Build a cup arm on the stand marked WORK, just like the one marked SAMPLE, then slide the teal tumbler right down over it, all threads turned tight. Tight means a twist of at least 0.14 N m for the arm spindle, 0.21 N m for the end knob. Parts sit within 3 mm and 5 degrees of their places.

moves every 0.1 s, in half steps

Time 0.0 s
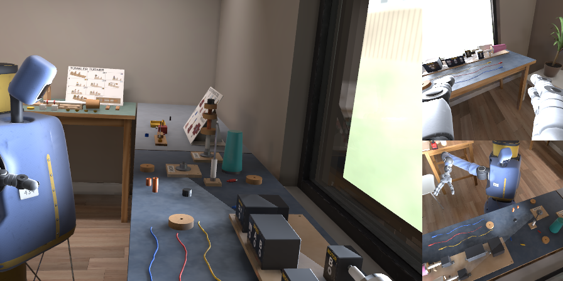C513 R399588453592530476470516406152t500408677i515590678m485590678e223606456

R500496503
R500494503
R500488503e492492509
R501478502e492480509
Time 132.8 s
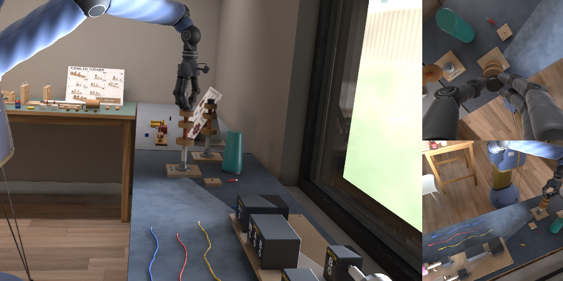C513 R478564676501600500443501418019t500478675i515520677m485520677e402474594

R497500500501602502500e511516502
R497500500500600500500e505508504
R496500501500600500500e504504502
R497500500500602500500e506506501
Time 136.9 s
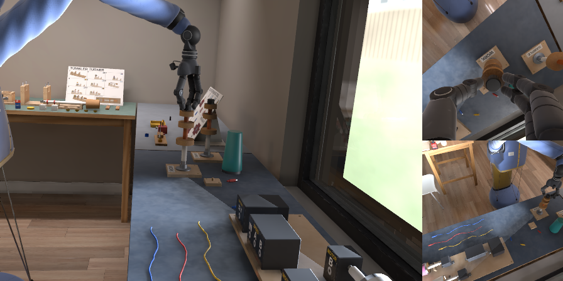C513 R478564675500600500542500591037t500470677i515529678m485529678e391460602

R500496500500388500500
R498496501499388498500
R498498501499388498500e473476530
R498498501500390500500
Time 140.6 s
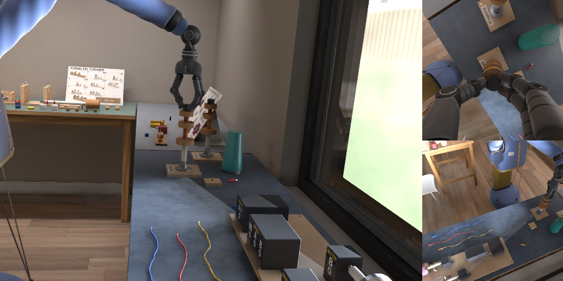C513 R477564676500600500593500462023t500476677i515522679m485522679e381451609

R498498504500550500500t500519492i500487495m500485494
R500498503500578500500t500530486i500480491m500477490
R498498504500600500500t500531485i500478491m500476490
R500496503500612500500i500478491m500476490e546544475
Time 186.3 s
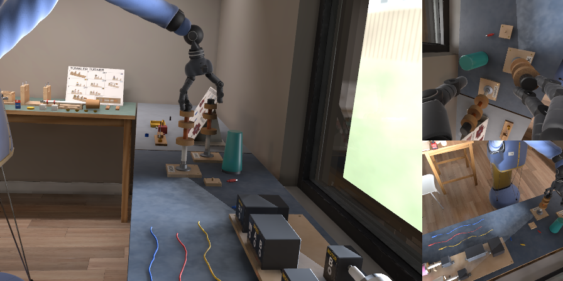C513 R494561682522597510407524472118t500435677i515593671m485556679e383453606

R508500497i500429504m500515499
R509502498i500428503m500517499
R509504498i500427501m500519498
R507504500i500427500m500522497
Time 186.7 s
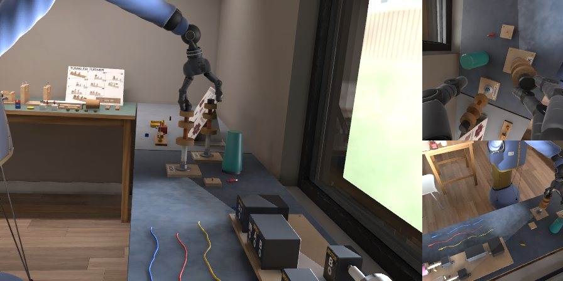C513 R493561682524597510408526470115t500435677i515590673m485554679e383452605

R507502500i500428500m500524497
R508502501m500527496
R506502501m500529496
Rm500532495
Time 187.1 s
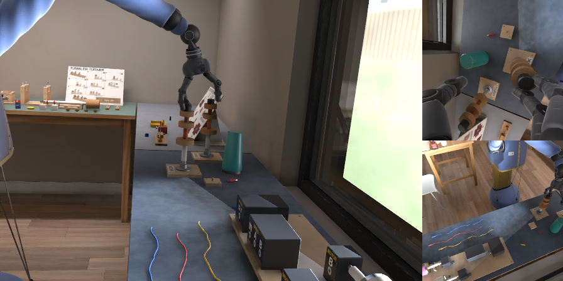C513 R493561682524597510408526469113t500435677i515588673m485553679e382451605

R503500500m500534494
Rm500536493
R503494500m500538493
R502484499m500541492
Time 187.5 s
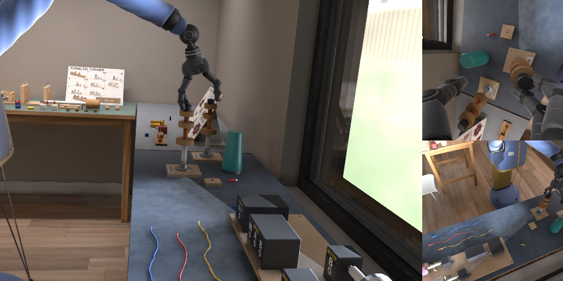C513 R492560682525596511409527469112t500435677i515587674m485552679e381451604

R500476497m500543491e502500476
R498470497m500544490e506502475
R499468496e504502479
R496466508m500491502e502502486
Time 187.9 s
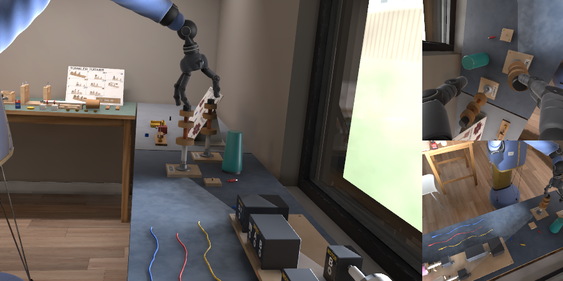C513 R491555679526596512410529468111t500435677i515543678m485594670e380450599

R488476511i500492499m500473507e505504484
R484474499i500531504m500472507e503502478
R487478492i500539504m500482504e504504485
Ri500529501
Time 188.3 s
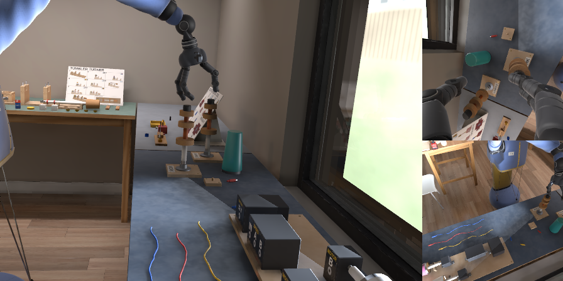C513 R490551681527595512410530469101t500434677i515549679m485567677e380449596

hold
Ri500506499
hold
hold
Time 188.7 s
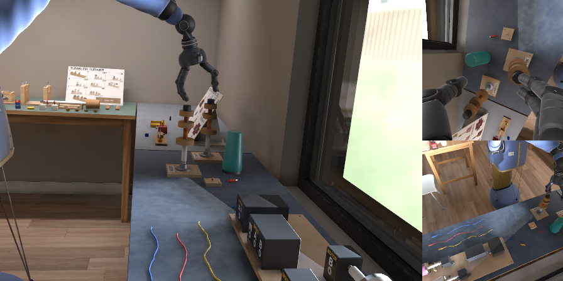C513 R490551680527596512410529469106t500435677i515563678m485564678e380450596

hold
hold
hold
hold
R497498500
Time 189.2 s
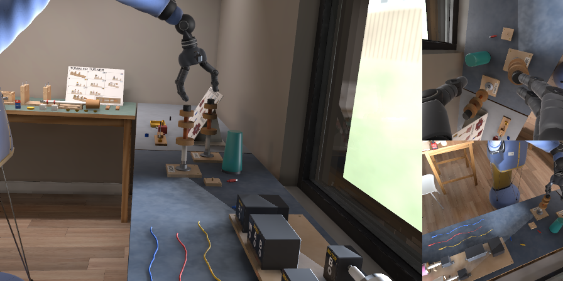C513 R490551680527596512410529469107t500435677i515564678m485564678e380450596

hold
hold
hold
R494498502494486499500t500509500i500492500m500493500e513510500
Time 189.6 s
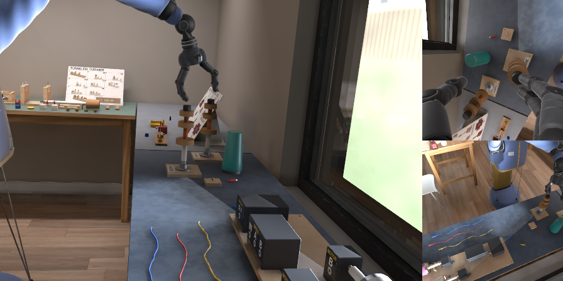C513 R489551680527596512410529468106t500435677i515564678m485564678e380450595

R493498500490472500500t500513500i500487500m500488500e518514497
R490500500486456501500i500487500m500488500e524522495
R487500500483442500500i500487500m500488500e528526494
R483502498480434503500t500503500i500488500m500488500e530530497
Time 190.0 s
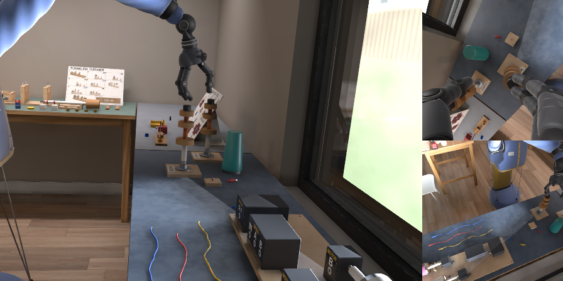C513 R488552679523597511427524436079t500447677i515548678m485550678e383453594

R481504494479436506500t500503500i500488500m500488500e532532503
R479504496480434507500t500509500i500490500m500488500e532534506
R478504494482434509500t500512500i500495500m500495500e530530513
R476504495483434510500t500512500i500496500m500495500e517516522
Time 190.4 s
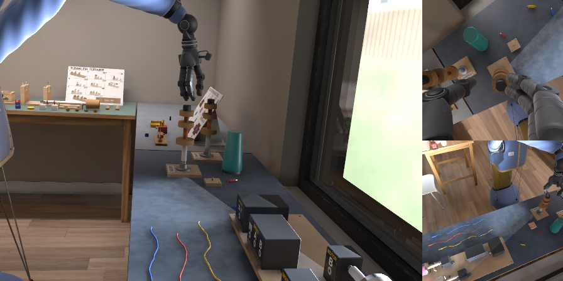C513 R483553678514599507465511407058t500457677i515538678m485538678e389458593

R476504495484432509500t500503500i500496500m500496500e513512530
R476506495486432511500t500511498i500488498m500487498e505504534
R479506496487434510500t500504499i500498499m500497499e496496541
R483502498492434509500t500502500i500502500m500502500e498496537
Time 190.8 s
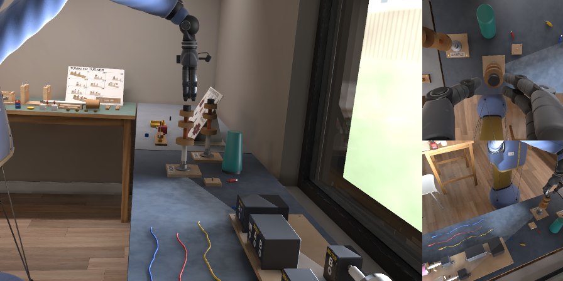C513 R479555676505600502513501401043t500466676i515531677m485531677e389457599

R485502496493432508500e502504529
R489500496495432506500t500498501i500503501e499500526
R492500499495434504500
R492498503497432502500
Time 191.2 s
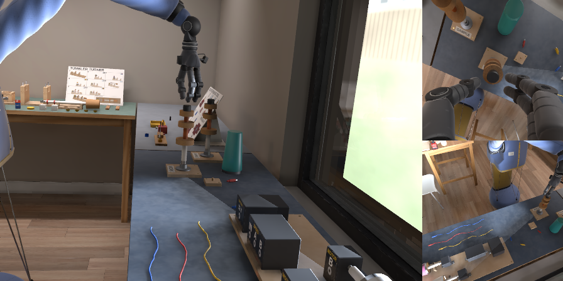C513 R477556675500600500558500418049t500463677i515535678m485535678e387456603

R494498502498434501500
R496498501500446500500
R497498500500462500500
R498496501500480500500
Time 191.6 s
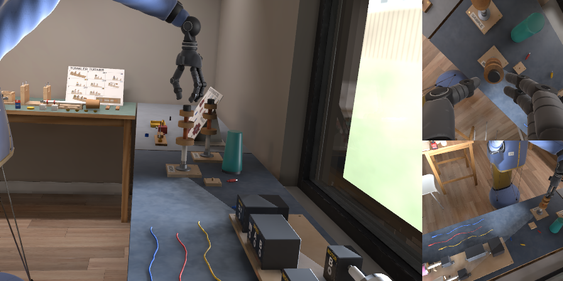C513 R477556675500600500583500444050t500463677i515535678m485535678e383453607

hold
R498496501
hold
hold
hold
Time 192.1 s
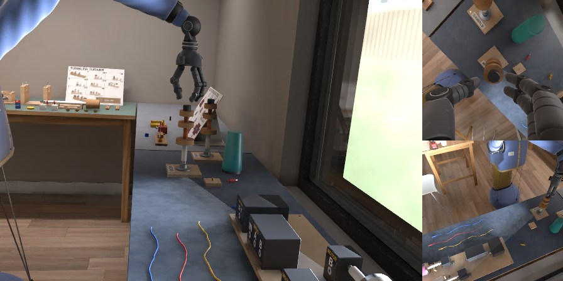C513 R477555675500600500583500444050t500463677i515535678m485535678e383452607

R497510502t500504500i500496500m500496500
R497522502t500505500
R498528501t500505500i500495500m500495500
R500528503t500503499i500498500m500499500
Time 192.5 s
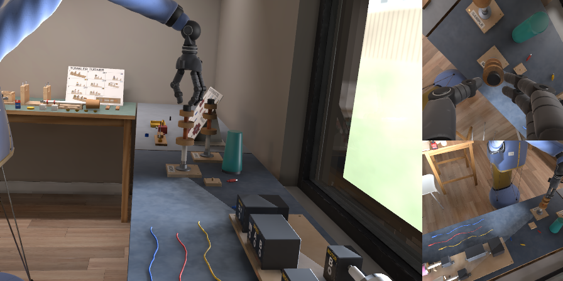C513 R477559675500600500583500444041t500468677i515531678m485531678e385454606

R500526503t500510497i500492498m500493498
R497520502t500503500i500499500m500498500
R497510502t500508498i500494499m500494499
Rt500496501i500502501m500501501
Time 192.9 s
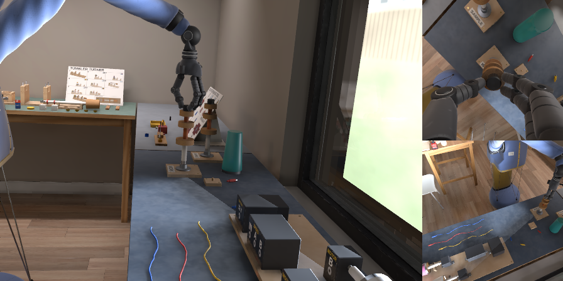C513 R477564676500600500583500444029t500475675i515526677m485527677e387456605

Rt500496501
Rm500503501
Rt500502501i500497501m500497501
hold
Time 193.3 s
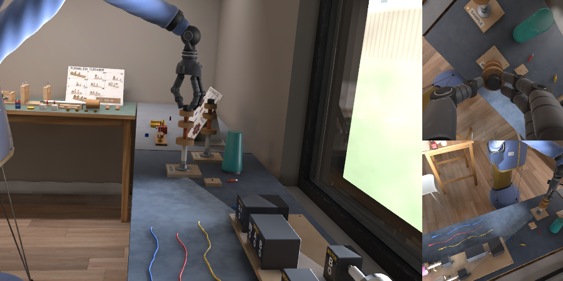C513 R477564676500600500583500444033t500472676i515527678m485527678e387456605

Rt500504500i500495500m500495500
Rt500505500i500494500m500494500
Rt500505500i500494500m500494500
Rt500505500i500494500m500495500
Rt500501499i500498499m500499499
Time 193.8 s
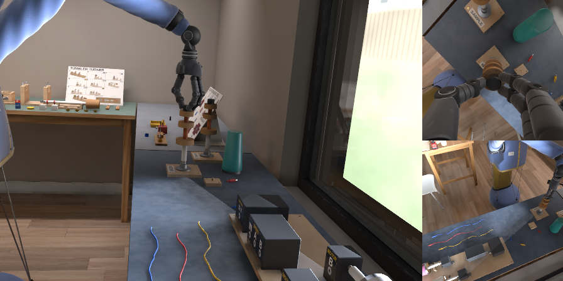C513 R477564676500600500583500444023t500476677i515522679m485521679e387456605

R497498502499502498500t500512495i500490496m500491496
R497498502499506498500t500523490i500482493m500483493
R497496502500522500500t500530486i500476490m500477491
R497496502502542499500
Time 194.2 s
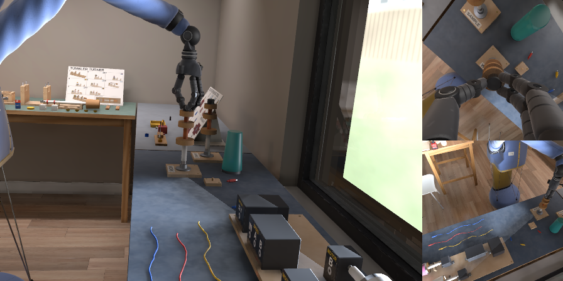C513 R477564676500600500576500435019t500479676i515521678m485519677e387456605

R498496501502568499500i500475490e533534480
R498496504501586502500
R500496503501598502500
R498496504500600500500
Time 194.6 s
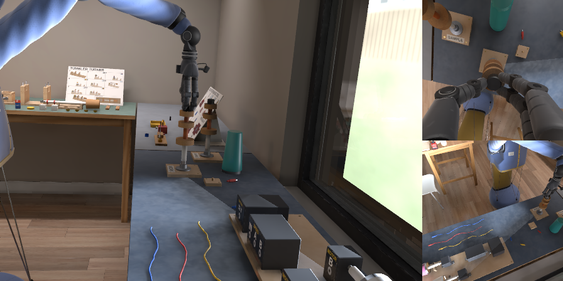C513 R478564676500600500523500403019t500478676i515521678m485518677e393462600

R498496504500600500500
R500496503500598500500
R500496503500600500500
R500496503503600500500
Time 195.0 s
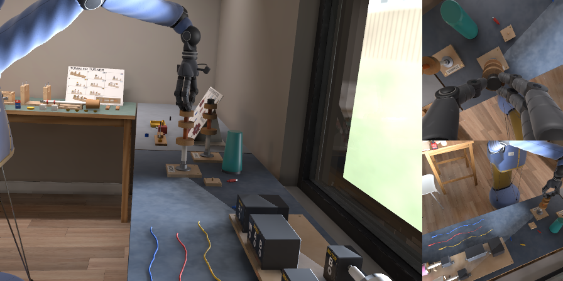C513 R478564676500600500453500412019t500478676i515521678m485519677e398469597

R498496501502598499500
R498496501500596500500e519524498
R500496503500580500500e504504509
R500496503500564500500e492488513
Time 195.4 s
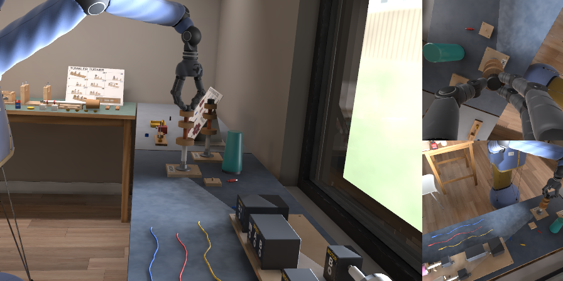C513 R478565676500600500410500457019t500478676i515521678m485519677e401472596

R498496501500548500500e487484512
R498496501502540499500e488486511
R497496500502538499500e490488507
R497496500502538499500e493490508
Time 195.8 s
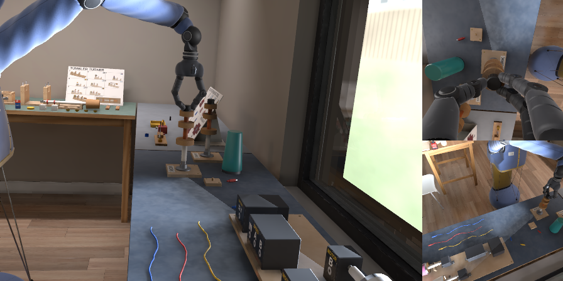C513 R478565676500600500401500486019t500478676i515521678m485518677e398468597

R498496501502538499500
R498496501500538500500e499500506
R498496501500540500500e496494511
R497496502499538498500
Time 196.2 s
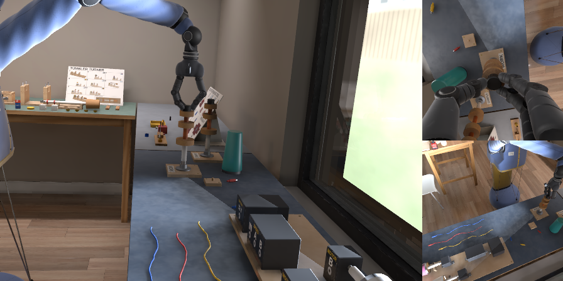C513 R479565676500600500401500514019t500478676i515521678m485518677e397466599

R497496502500538497500
R498496501502536499500
R497496500500524500500
hold
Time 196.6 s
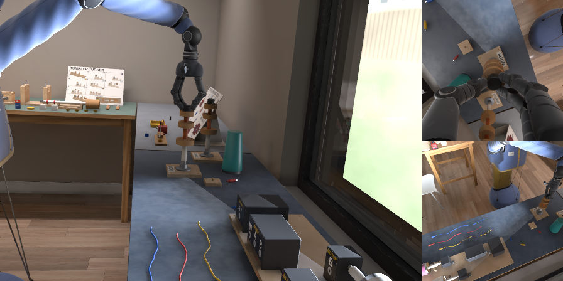C513 R479565676500600500406500533019t500478676i515521678m485518677e398468597

hold
R497496502
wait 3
R497494502
hold
hold
R495498504497508490500
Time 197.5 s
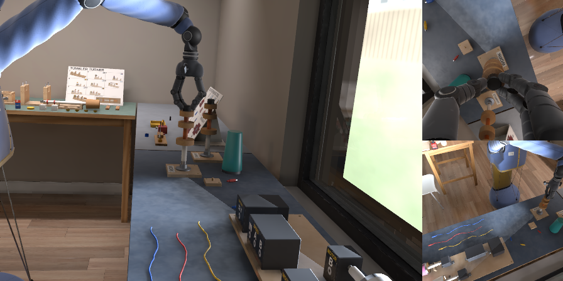C513 R479565676501600500406501534019t500478676i515521678m485518677e398468598

R495500504494512482500
R495502504495516486500
R498506504500516497500e505506504
R501508502508516514500t500530486m500481493e507510512
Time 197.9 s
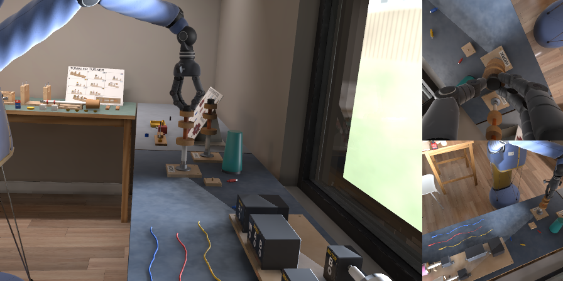C513 R478565676506600498409506542019t500477676i515520677m485517677e397467597

R503510500513516528500e515520516
R503510500512516523500e520526510
R498510501503516508500
R494508505492518486500i500476490m500479491
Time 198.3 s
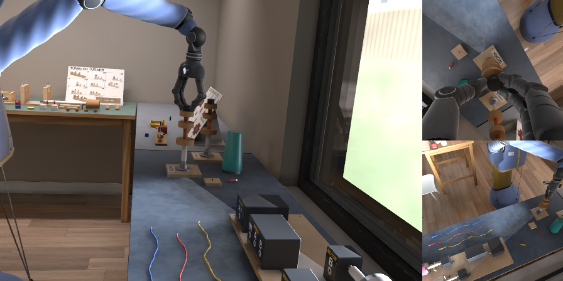C513 R479565675494600504413493549019t500479675i515520678m485520678e398469598

R492508509484518472500
R493508508486516478500
R498508507494516492500
R502508503508516511500t500530485i500481492
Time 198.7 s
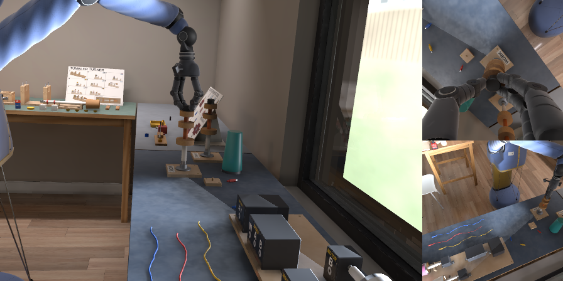C513 R478565675505600497420506559018t500477677i515517676m485519677e396466598

R506508501519516526500e524530485
R504508502516516521500e514518492
R502506506505516506500i500480492m500476491e503504500
R496506511488516487500
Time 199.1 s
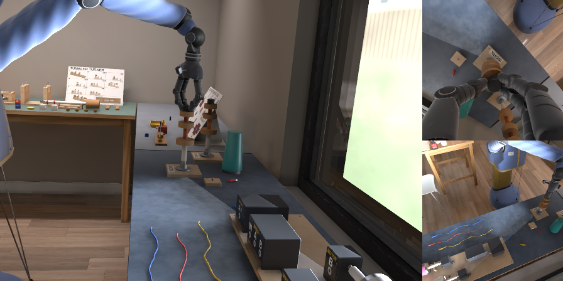C513 R479565675496600504426494567018t500480675i515519677m485522678e398468597

R496506511478518477500
R497506512483518480500
R500506507495516494500
R504506502512516509500
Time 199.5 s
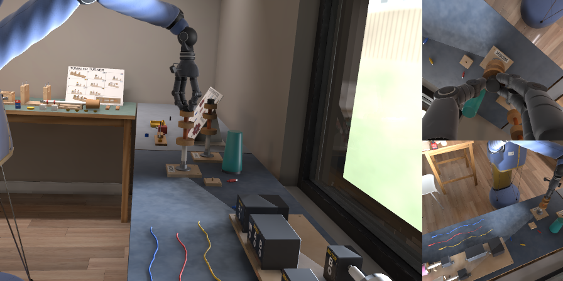C513 R478565675504600496432506573019t500477676i515516676m485520677e396465600

R506506501523518520500
R506506501519518516500
R504506505506518505500
R498506511487518490500
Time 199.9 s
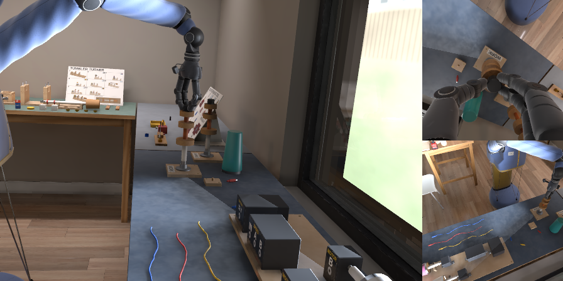C513 R478565675497600505440494580019t500479675i515518677m485522678e399470594

R498506514473518480500e476472565
R497504512478518484500e475470564
R498504507492518493500e490488530
R503504500513518508500m500479492
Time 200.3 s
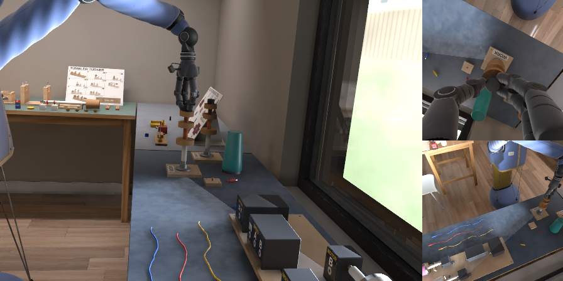C513 R478565676504600494448508585019t500477676i515517676m485519677e395465602

R503504498526516515500
R502496499515516506500
R501490504495516496500m500476490
R498488511t500527488i500478491m500474489
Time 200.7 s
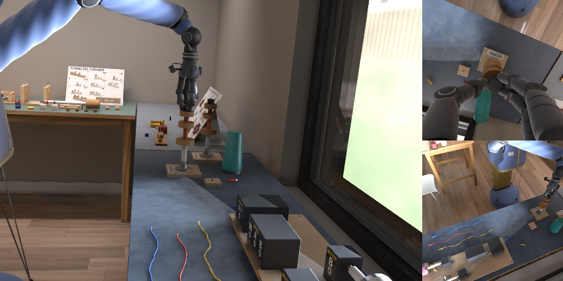C513 R478565675500600500457500590018t500479675i515518677m485521678e397467596

hold
R502490506
hold
Rt500522491i500485494m500481493
Rt500508497i500495498m500493498
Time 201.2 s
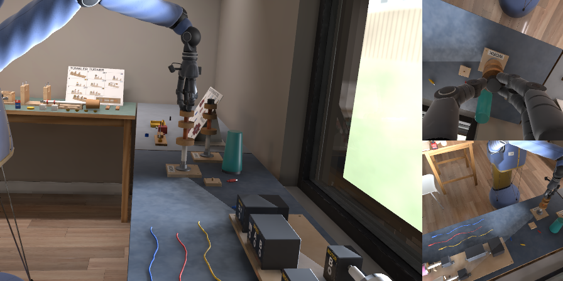C513 R478565675500600500458500591019t500478676i515517677m485521678e397467597

R502490506t500499500i500501500m500501500
Rt500498500i500502500m500502500
R501492504499502498500t500498500i500503500m500503500
Rt500497499i500503499m500504499
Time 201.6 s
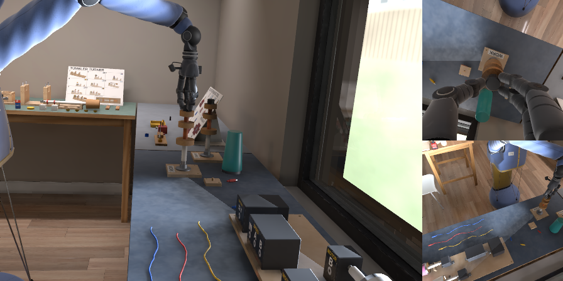C513 R478564675500600500458500591025t500474676i515521678m485523678e397467598

R500496503t500488500i500514500m500512500
Rt500477500i500525500m500519500
Rt500474500i500530500m500525500
Rt500474500i500528500m500527500
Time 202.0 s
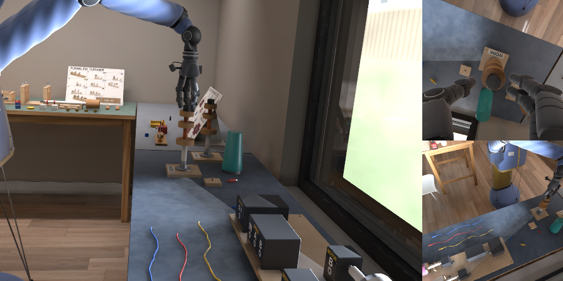C513 R479564675501600500459501591074t500450676i515548678m485545678e397467598

Rt500482500i500520500m500522500
Ri500511500
hold
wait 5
R497496502
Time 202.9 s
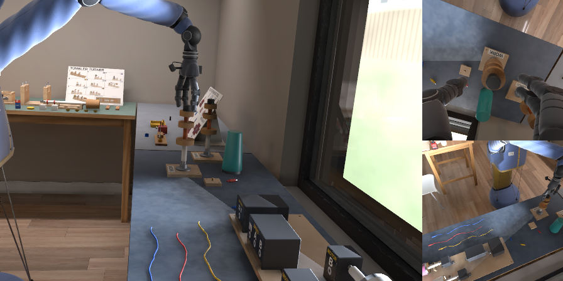C513 R479564675501600500459501591104t500436677i515562678m485562678e397467598

R497492502
R497488502501498502500
R497476502501482502500e490486513
R498460501500464500500
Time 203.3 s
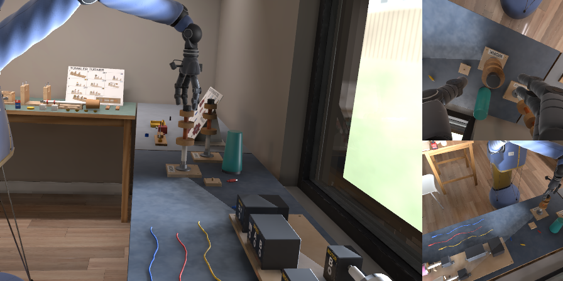C513 R479561676500600501451499587104t500436677i515562678m485562678e395465599

R497432502499444498500
R498420501498428497500
R510432503498412491500
R519462506496400485500e462466523
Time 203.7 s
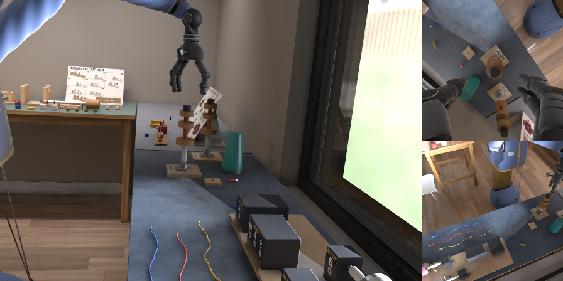C513 R480548676503600500417502556104t500436676i515562678m485562678e387455605

R528484507494394482500e468472517
R526494508492394483500e474476509
R528498507491394482500e478478501
R526504505490396480500
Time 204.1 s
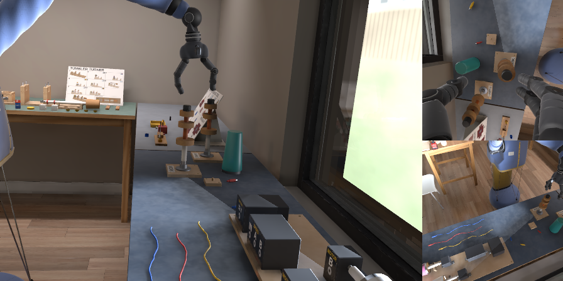C513 R487547677515599502405515472104t500436676i515562678m485562678e380449608

R528508507489394478500
R526516508486394478500
R526522508483396478500e504502485
R526528508482396476500e517514470
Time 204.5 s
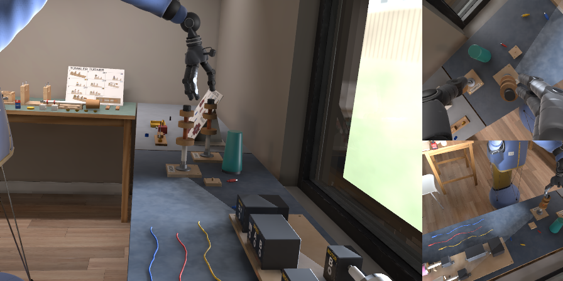C513 R493551678526596507454518413104t500436676i515562678m485562678e376446607

R528534507485408476500e537530450
R529538506486420475500e552544436
R528538504492442479500e554550435
R526538505498460481500e547548442
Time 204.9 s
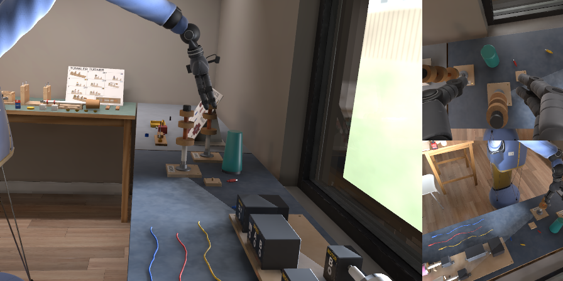C513 R500559679535593515506513401104t500436676i515562678m485562678e384453596

R526536508501468482500e545550446
R528536507501468482500e545552446
R528538507500468483500e545556446
R528538504501468482500e545558446
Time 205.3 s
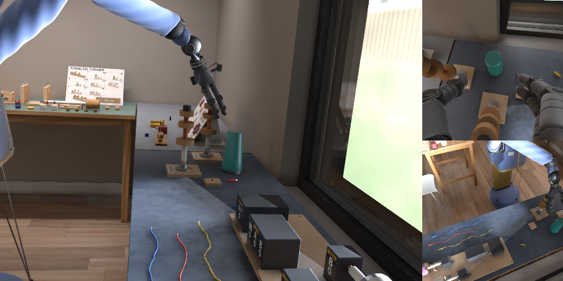C513 R507567681541588524531511406104t500436676i515562678m485562678e392462585

R528538504501468482500e544562445
R528536504501468482500e543566448
R529538506500468483500e543572450
R528538504500468483500e541574452
